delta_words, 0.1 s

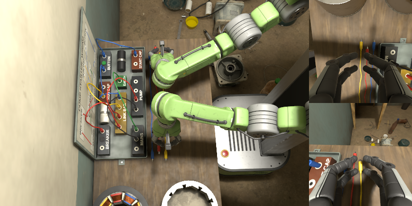R 3 1231 651, -6 70 71, 100 0 8, 13, tips 18 -14 147, 18 14 147, -18 15 147, -18 -14 147. L 21 1176 273, 0 98 -18, -100 0 -2, 12, tips 18 14 147, 18 -14 147, -18 -14 146, -18 14 146. Base. Camera 1274, -2 94 33, 100 2 0

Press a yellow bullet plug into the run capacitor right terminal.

R right 1 down 13 near 1 tipaway 1 ccw 1 open 1t500500500i500500500m500500500r500500500 L right 0 tipaway 0 open 1t500500500i500500500m500500501r500500500 B500500500
